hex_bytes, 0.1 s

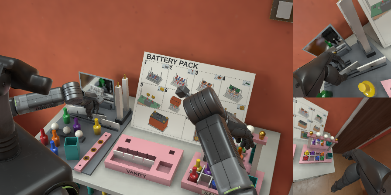R 202 696 711, 0 100 -1, 85 0 53, 96, tips 15 -12 123, 21 106 124, 4 106 125, -13 107 122, -28 104 102. L -236 990 1227, 2 100 7, -26 7 -96, 20, tips 15 -29 124, 23 -64 125, 6 -65 125, -10 -40 66, -21 -39 59. Camera 1039, 0 59 80, 100 1 0

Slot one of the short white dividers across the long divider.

8008008008008008000008008008008008008008008008008008008008008008007FD800809800800800C95800800800800800800800800800800800800800800800
